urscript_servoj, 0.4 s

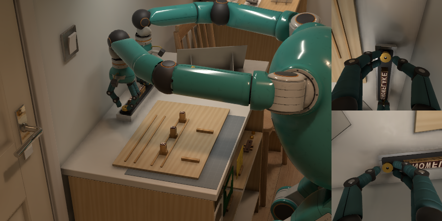R joints 115 45 -73 60 91 -93 -46, 650 -146 54, -1 -1 -100, 5 100 -1, 27, tips 0 -23 146, 12 21 147, -12 21 146. L joints 118 33 -73 52 -90 93 45, 651 62 54, 0 0 -100, 100 2 0, 24, tips 0 20 144, 12 -20 146, -12 -21 146. Torso joints 359. Base. Camera -64 1550 943, 31 -82 -49, -94 -33 -4
servoj([2.0062, 0.7810, -1.2749, 1.0458, 1.5932, -1.6299, -0.8080]) # right
rq_move(201) # right
set_thumb([0.000, -0.023, 0.146]) # right
set_index([0.012, 0.021, 0.147]) # right
set_middle([-0.012, 0.021, 0.146]) # right
servoj([2.0549, 0.5836, -1.2730, 0.9044, -1.5635, 1.6188, 0.7860]) # left
rq_move(207) # left
set_thumb([0.000, 0.020, 0.144]) # left
set_index([0.012, -0.020, 0.146]) # left
set_middle([-0.012, -0.021, 0.146]) # left
set_torso([0.359])
set_base([0.000, 0.000, 0.0000])

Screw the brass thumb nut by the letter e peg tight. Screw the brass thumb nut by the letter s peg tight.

servoj([1.9984, 0.7632, -1.2581, 1.0225, 1.5740, -1.6390, -1.7681]) # right
servoj([2.0477, 0.5938, -1.2736, 0.9201, -1.5586, 1.6189, 1.7413]) # left
rq_move(202) # left
set_thumb([0.000, 0.022, 0.145]) # left
set_index([0.012, -0.021, 0.146]) # left
set_middle([-0.012, -0.021, 0.147]) # left
set_torso([0.361])
set_base([0.000, 0.000, -0.0004])
